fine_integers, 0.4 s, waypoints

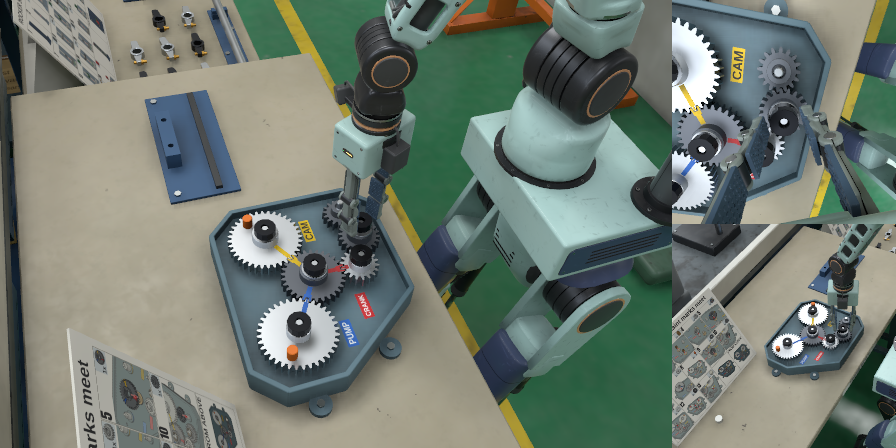R 299 -32 101, 0 0 -100, -91 -41 1, 40. Base. Camera 605 551 828, -27 -60 -75, -94 34 7
29855,-3187,10128,26375,-16971,-33,4019,0,0,0

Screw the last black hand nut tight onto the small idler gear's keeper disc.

29859,-3185,10137,26400,-16967,-8,1897,3,1,0
